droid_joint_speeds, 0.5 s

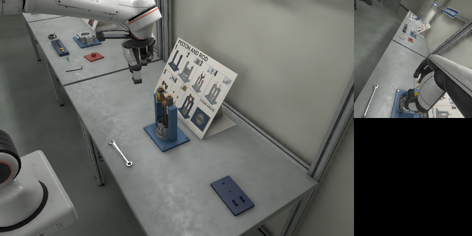R joints 1 1 108 -120 -73 115, 537 123 292, 0 0 -100, 38 92 0, 27, tips 23 33 155, 23 100 157, 9 62 105, -14 57 94, -30 55 84. Torso joints 530. Base. Camera 127 -633 778, 49 62 -62, 78 -62 0

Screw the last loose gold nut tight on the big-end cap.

[0.00, -0.02, 0.02, 0.00, 0.00, 0.00, 0.80, 0.000, 0.000, 0.000, 0.000, 0.000, 0.000, 0.000, 0.000, 0.000, 0.000, 0.000, 0.000, 0.000, 0.000, 0.000, 0.000, 0.000, 0.000, 0.000]
